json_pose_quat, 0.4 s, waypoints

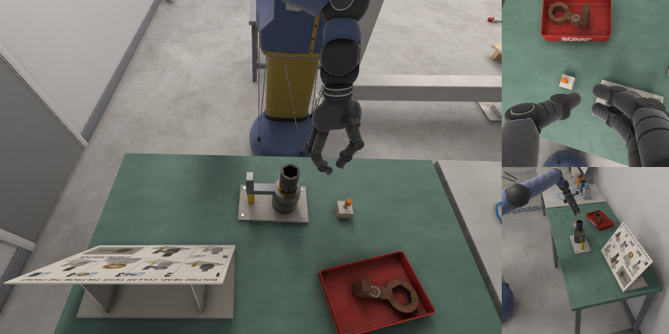R 938 41 1084, 35 14 -93, 25 -97 -5, 15, tips 0 -18 174, 15 19 177, -15 20 176. Base. Camera 1331 -134 1634, -56 -6 -83, -7 100 -2
{"arm": {"position": [0.938, 0.041, 1.084], "rotation": [0.050, -0.974, -0.120, -0.187], "gripper": 0.015, "thumb": [0.000, -0.018, 0.174], "index": [0.015, 0.019, 0.177], "middle": [-0.015, 0.020, 0.176]}, "base": [0.000, 0.000, 0.000]}

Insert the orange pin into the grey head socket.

{"arm": {"position": [0.961, 0.121, 1.001], "rotation": [0.006, -0.998, -0.054, -0.027], "gripper": 0.023, "thumb": [0.000, -0.024, 0.176], "index": [0.015, 0.022, 0.178], "middle": [-0.015, 0.022, 0.178]}}
